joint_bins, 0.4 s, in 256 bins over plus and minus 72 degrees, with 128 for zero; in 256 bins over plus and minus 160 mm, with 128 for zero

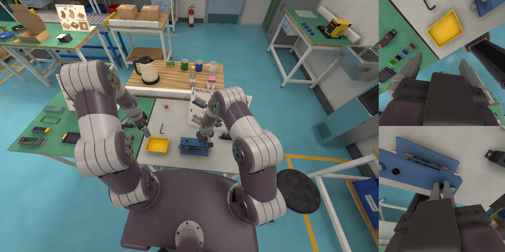R joints -23 42 32 91 0 15 -8, 405 -45 127, 0 0 -100, 51 -86 0, 12. L joints 21 17 30 105 0 28 -66, 379 311 262, -1 -1 -100, -70 -71 1, 94. Torso joints 853. Base. Camera 12 9 916, 54 6 -84, 10 -99 0

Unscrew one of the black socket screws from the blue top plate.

128 128 128 128 128 128 48 1 128 128 128 128 128 128 128 255 128 128 128 128
